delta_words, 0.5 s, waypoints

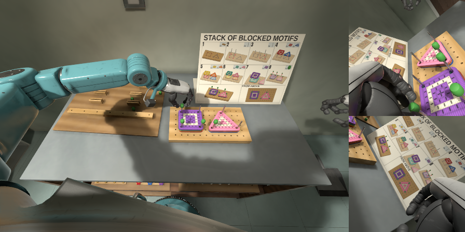R 552 399 272, -7 99 10, -50 -12 86, 9, tips 18 30 107, 18 64 107, 7 43 74. L 28 417 350, 12 99 5, -94 13 -31, 18, tips 15 -31 124, 24 -64 125, 6 -64 125. Base. Head 14 55. Camera 520, 0 82 57, 100 0 0

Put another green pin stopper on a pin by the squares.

R right 0 open 1t500500500i500500500m500500500 L up 10 open 7t501504500i500497500m500497500 B500500500 E500500
